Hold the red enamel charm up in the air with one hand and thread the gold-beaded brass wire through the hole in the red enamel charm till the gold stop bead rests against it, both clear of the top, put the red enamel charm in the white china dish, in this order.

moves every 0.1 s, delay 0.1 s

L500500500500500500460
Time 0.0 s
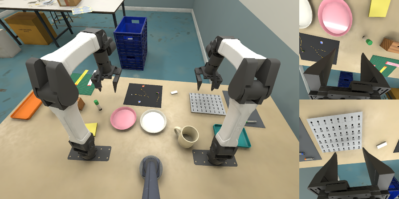C552 R578631369499600497400499504075 L446619356501600501400501503075

L505501505500497500460
L513504514500493500463
L522506524501486500500
L531509531501480500500
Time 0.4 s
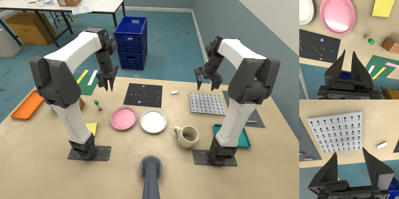C552 R578631369499600497400499504075 L450620361501600502400501494022

L536512534501477500500
L538515534500477500500
L539518532500476499500
L541521531500476499500
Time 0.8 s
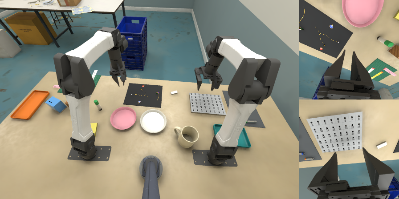C552 R578631369499600497400499504075 L465626375502600505408503462022

L539525529498477500500
L536529528498479501500
L531535525497480501500
L527539520495482502500
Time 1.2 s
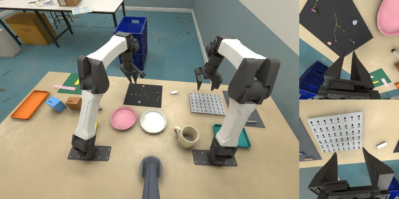C552 R578631369499600497400499504075 L481638388502600505425505434022

L523538516495485502500
L517532510495488503500
L508522500494492503500
L501512493494496503500
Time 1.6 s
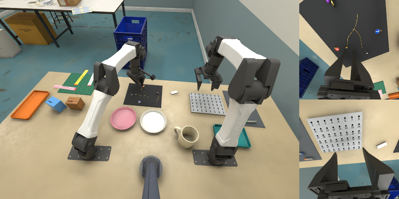C552 R578631369499600497400499504075 L488647395502600506435506424022

L496506488
hold
hold
L499506487494498503500
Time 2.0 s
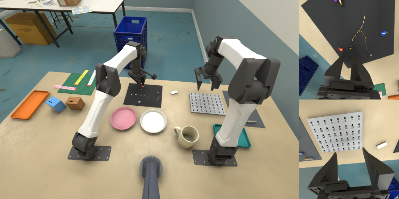C552 R578631369499600497400499504075 L488648395502600506436506423022

L505512487494495502500
L509515486493493502500
L509517485493493502500
L506513488494494502500
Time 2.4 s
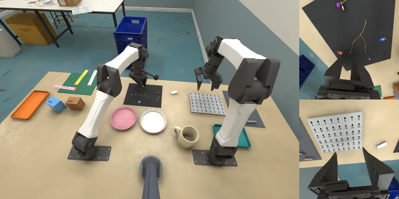C552 R578631369499600497400499504075 L492652392501600501443501418022

L502510491
hold
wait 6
L499506494499500501500
L498507493501500501500
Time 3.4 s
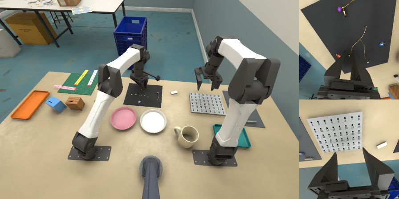C552 R578631369499600497400499504075 L492652392501600500444500417022

L498506494
L501501498
L502499501
L501504500501500500500
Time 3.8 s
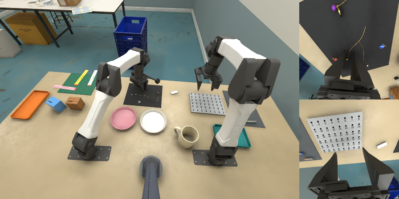C552 R578631369499600497400499504075 L492656390500600501444500417022

hold
L501505498
L501505499
hold
L500505498500500501496
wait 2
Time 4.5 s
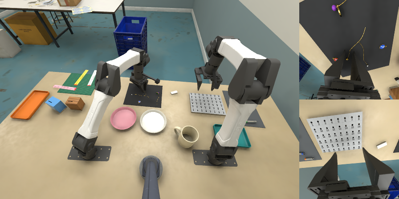C552 R578631369499600497400499504075 L492656390500600501444501417018

L500505498499500501496
hold
L500505498499500501496
hold
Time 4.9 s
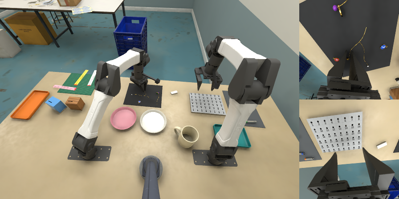C552 R578631369499600497400499504075 L492656390500600501444501417010

L500505498499500501497
hold
L500505497499500501497
hold
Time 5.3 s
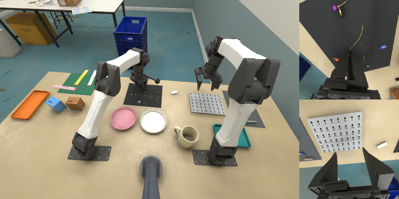C552 R578631369499600497400499504075 L492656390500600501444501417000

hold
hold
hold
R494491503505502502460 L500496499500502501500
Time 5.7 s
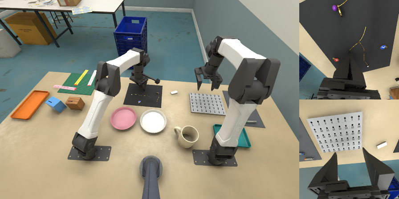C552 R578631369499600497400499504075 L492656390500600501444501417000

R488481507510504505460 L502486500501505500500
R482469509515507507460 L506470500505513499500
R477461509518509509500 L510461499508522498500
R473459508519509511500 L513462496509530497500
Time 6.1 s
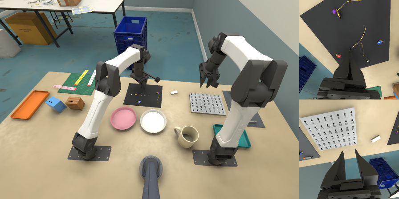C552 R572623372492599512401490511024 L493648390502600506432505427000

R472461508518509512500 L515464495511534497500
R472472510516508513500 L515470494512535498500
R471483515516507514500 L515472493512535499500
R468494520516506516500 L515473494513535499500
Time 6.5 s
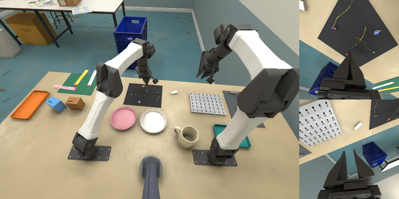C552 R561612376478591536406470518024 L499639387509598516407513467000

R465499525516505517500 L516472495514535499500
R463500524515504517500 L515472495515534500500
R462499521515503518500 L514473495515534501500
R463497514515501519500 L514474495515534501500
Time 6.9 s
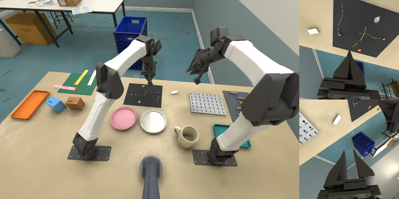C552 R546613387460572557419443514024 L505629385519594528403513522000

R464495509514500519500 L513476496515534502500
R465493502513499519500 L514475497515533503500
R466492496512497519500 L515474498516532503500
R467492489511495520500 L517471498517532502500
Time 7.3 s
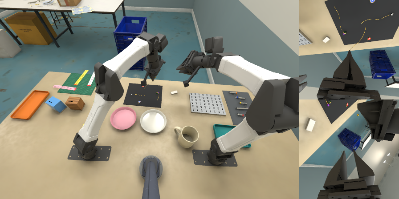C552 R534611389445551566434425504024 L509623384526591533419502559000

R470491484510494519500 L516468499518531502500
R476491482508494515500 L513472499516526502500
R482492484506495512500 L510479499512520502500
R489494489 L507487498507511501500
